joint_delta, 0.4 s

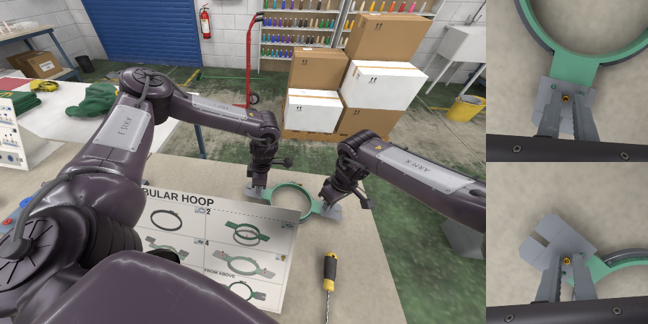R joints 92 -3 -117 52 -69 18 86, 578 -4 42, 0 0 -100, -89 46 0, 13. L joints 100 41 -121 93 -66 6 -103, 505 237 42, 0 0 -100, -89 -45 0, 13. Torso joints 784. Base. Head 34 46. Camera 124 47 626, 57 39 -72, 56 -83 0

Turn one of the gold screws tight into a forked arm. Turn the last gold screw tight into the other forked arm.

R550484400542582578125500 L450519578492452465942500 T499 B500500500
